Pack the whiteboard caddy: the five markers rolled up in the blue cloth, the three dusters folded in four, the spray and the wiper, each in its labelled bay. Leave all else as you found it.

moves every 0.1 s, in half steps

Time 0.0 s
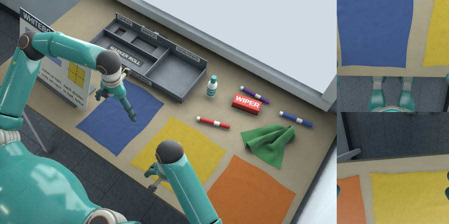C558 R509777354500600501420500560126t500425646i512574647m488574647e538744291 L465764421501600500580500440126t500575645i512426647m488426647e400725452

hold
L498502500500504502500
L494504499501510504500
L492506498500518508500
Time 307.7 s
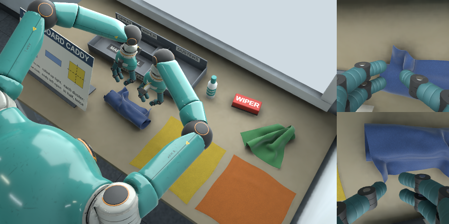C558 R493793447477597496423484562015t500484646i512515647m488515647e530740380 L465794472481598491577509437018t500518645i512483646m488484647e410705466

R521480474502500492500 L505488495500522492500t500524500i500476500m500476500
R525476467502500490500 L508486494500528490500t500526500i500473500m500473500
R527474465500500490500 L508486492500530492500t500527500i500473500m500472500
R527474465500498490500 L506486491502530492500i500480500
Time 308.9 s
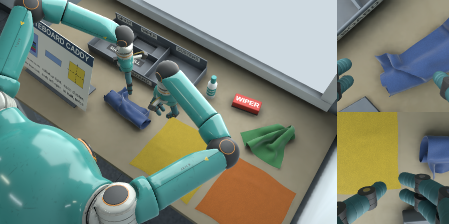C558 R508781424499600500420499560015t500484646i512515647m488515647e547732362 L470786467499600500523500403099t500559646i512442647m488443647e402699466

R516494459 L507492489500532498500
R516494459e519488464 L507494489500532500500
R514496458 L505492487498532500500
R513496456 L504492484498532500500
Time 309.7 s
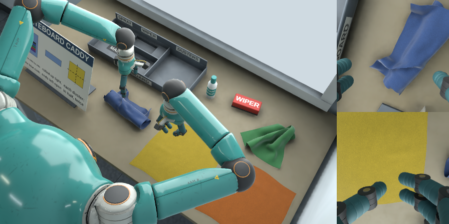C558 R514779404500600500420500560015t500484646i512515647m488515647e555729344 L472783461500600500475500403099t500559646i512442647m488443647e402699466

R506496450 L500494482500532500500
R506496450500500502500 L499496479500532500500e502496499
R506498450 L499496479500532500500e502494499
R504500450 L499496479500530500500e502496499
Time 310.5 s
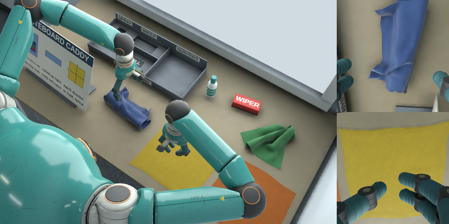C558 R515778386500600500420500560015t500484646i512515647m488515647e558725327 L472781454500600500440500420099t500559646i512442647m488443647e403698466

L500500500
hold
Lt500497500i500503500m500503500
L497512497500502500500t500495500i500502500m500502500
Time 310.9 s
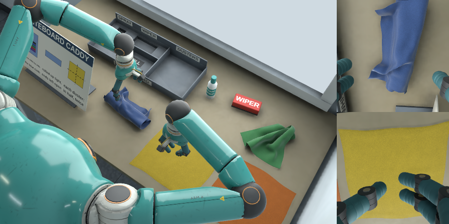C558 R516778386500600500420500560015t500484646i512515647m488515647e558725327 L472782454500600500440500420096t500557646i512443647m488444647e403698466

L493526494t500486501i500509501m500509501
L490542491500504500500t500499500i500501500m500501500
L488550489500504500500t500491500i500508500m500508500
L488552489500504500500t500505499i500498499m500498499
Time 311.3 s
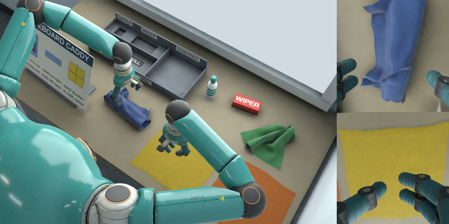C558 R516778386500600500420500560015t500484646i512515647m488515647e558725327 L469791452500600500438500422082t500549646i512449647m488450647e403702467

L494546492500506500500i500498499
L495544495
L498538500t500503500e508514502
L498536500e510512500
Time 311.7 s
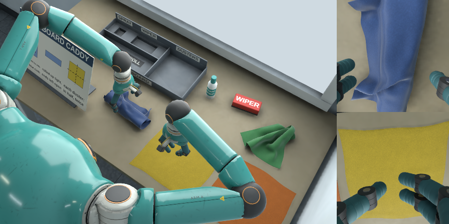C558 R515778386500600500420500560015t500484646i512515647m488515647e558725327 L469801451500600500436500423091t500555646i512446646m488447647e405706468

L500532500
L500530500
L500526498
L500520500
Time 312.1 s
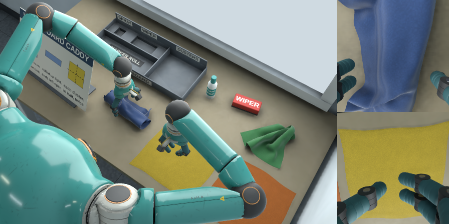C558 R516778386500600500420500560015t500484646i512515647m488515647e558725327 L469807451500600500436500423092t500555646i512446646m488447647e407710468

L500512500
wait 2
L500500500
hold
Lt500494500i500505500m500504500
Lt500486500i500513500m500512500
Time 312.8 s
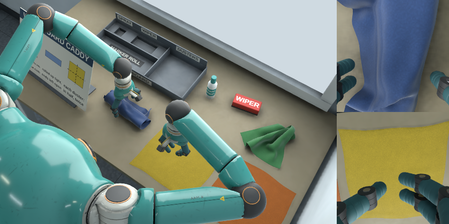C558 R516778386500600500420500560015t500484646i512515647m488515647e558726327 L469808451500600500436500423090t500554646i512447646m488447647e407711468

Li500513500m500512500
Li500513500m500512500
Li500512500m500512500
Lt500497500i500512500m500512500
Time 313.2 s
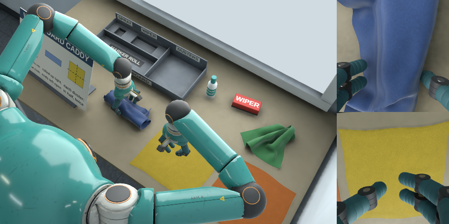C558 R516778386500600500420500560015t500484646i512515647m488515647e558726327 L469808451500600500436500423062t500542646i512463646m488462647e407711468

Lt500495500i500512500m500512500
Lt500489500i500512500m500512500
Lt500488500i500512500m500512500
Lt500488500i500505500m500505500
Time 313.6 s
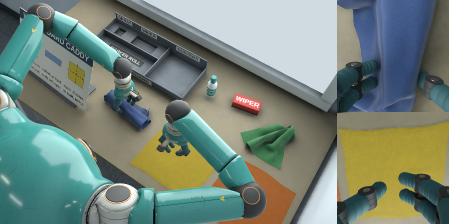C558 R516778386500600500420500560015t500484646i512515647m488515647e558725327 L469808451500600500436500423042t500535646i512476647m488475647e407711468

Lt500499500i500505500m500506500
Lt500497499i500503499m500504499
Lt500492498i500507498m500507498
Lt500487497i500509497m500510497
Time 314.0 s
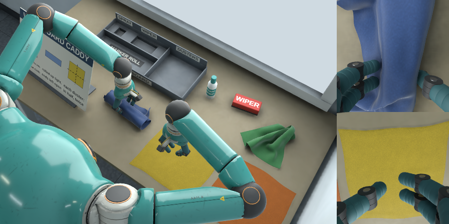C558 R516778386500600500420500560015t500484646i512515647m488515647e558726327 L469808451500600500436500423041t500535646i512477647m488476647e407711468

Lt500485497i500510497m500511497
Lt500487497
hold
Li500507499
